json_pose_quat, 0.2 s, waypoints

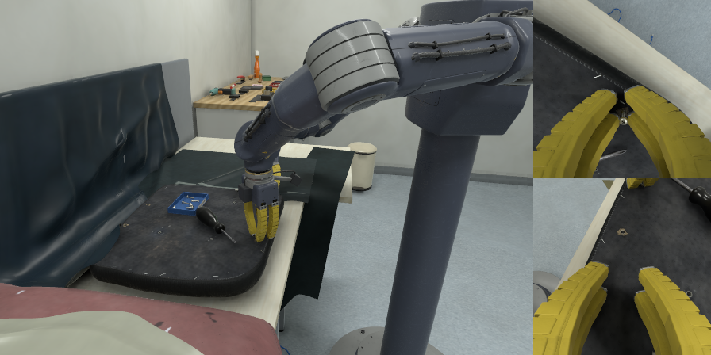R 522 3 95, 1 77 -64, 100 1 2, 31. L 532 199 87, -4 -2 -100, -44 90 1, 8. Camera 548 957 563, -3 -92 -39, -100 3 1
{"right": {"position": [0.522, 0.003, 0.095], "rotation": [0.294, -0.633, -0.647, -0.307], "gripper": 0.031}, "left": {"position": [0.532, 0.199, 0.087], "rotation": [0.024, 0.228, -0.973, 0.003], "gripper": 0.008}}

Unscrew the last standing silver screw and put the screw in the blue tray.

{"right": {"position": [0.521, 0.003, 0.089], "rotation": [0.296, -0.636, -0.645, -0.303], "gripper": 0.030}, "left": {"position": [0.543, 0.192, 0.086], "rotation": [0.019, 0.657, -0.753, 0.017], "gripper": 0.006}}
